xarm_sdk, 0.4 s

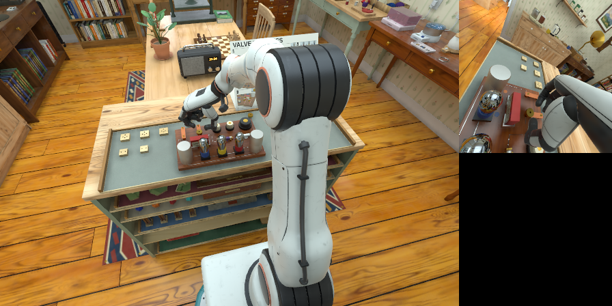R 648 113 70, 3 0 -100, 42 91 2, 18, tips 24 39 155, 24 95 157, 9 62 105, -14 57 92, -31 56 82. Base. Camera 16 140 673, 62 -14 -77, -23 -97 0
arm.set_servo_cartesian([648.1, 113.0, 70.1, 179.0, 1.7, 155.3])
arm.set_gripper_position(114)
arm.move_thumb(24.4, 38.5, 154.7)
arm.move_index(24.4, 94.7, 156.5)
arm.move_middle(9.2, 61.6, 104.7)
arm.move_ring(-14.4, 57.5, 92.5)
arm.move_little(-30.9, 55.8, 81.6)
base.move(0.0, 0.0, 0.0)

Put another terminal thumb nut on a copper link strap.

arm.set_servo_cartesian([678.6, 30.4, 79.9, 178.4, 1.0, 163.1])
arm.set_gripper_position(121)
arm.move_thumb(24.4, 37.5, 154.7)
arm.move_index(24.4, 95.2, 157.0)
arm.move_middle(9.2, 61.6, 105.0)
arm.move_ring(-14.3, 57.5, 94.0)
arm.move_little(-29.9, 55.9, 84.0)
